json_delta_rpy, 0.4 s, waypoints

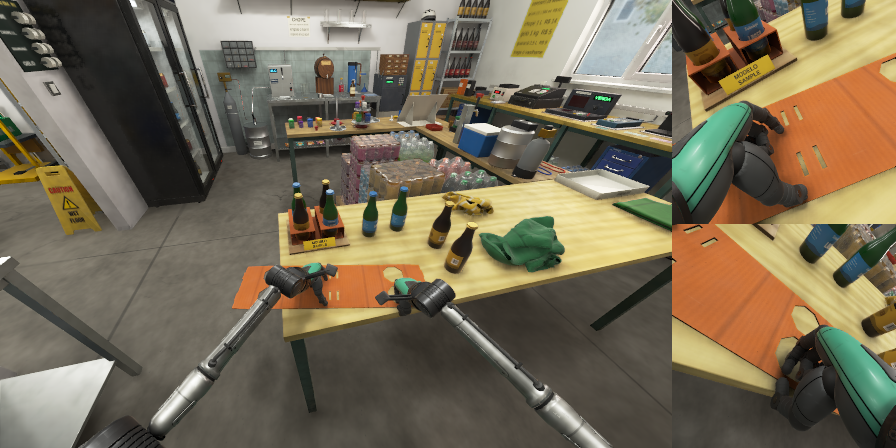R 473 -204 -4, 0 0 -100, 100 -2 0, 0, tips 18 35 106, 19 56 108, 7 44 68, -10 40 60, -21 41 54. L 525 14 17, 0 -35 -94, -100 1 -1, 49, tips 15 -3 124, 15 -90 125, 6 -44 74, -10 -40 66, -22 -39 60. Base. Camera 104 -3 593, 79 -3 -61, -4 -100 0

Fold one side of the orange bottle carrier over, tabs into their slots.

{"right": {"position": {"x": -0.2, "y": 3.3, "z": 14.0}, "rotation": {"roll": -2.6, "pitch": 0.3, "yaw": -0.1}, "thumb": {"thumb_x": 2.1, "thumb_y": 18.3, "thumb_z": -12.0}, "index": {"index_x": 3.9, "index_y": -17.5, "index_z": -12.1}, "middle": {"middle_x": 0.0, "middle_y": 0.0, "middle_z": -4.5}, "ring": {"ring_x": 0.0, "ring_y": 1.0, "ring_z": -3.0}, "little": {"little_x": -0.4, "little_y": 1.2, "little_z": -2.9}}, "left": {"position": {"x": -0.7, "y": 0.4, "z": -6.2}, "rotation": {"roll": 0.2, "pitch": -0.4, "yaw": 0.0}, "grip": 0.50, "thumb": {"thumb_x": -1.0, "thumb_y": -1.7, "thumb_z": 0.9}, "index": {"index_x": 0.0, "index_y": -0.1, "index_z": 0.0}, "middle": {"middle_x": 0.0, "middle_y": -0.5, "middle_z": -0.2}, "ring": {"ring_x": -0.1, "ring_y": -0.1, "ring_z": 0.2}, "little": {"little_x": 0.4, "little_y": -0.3, "little_z": 0.3}}, "base": {"forward": 0.0, "left": -0.2, "turn_left": 0.0}}
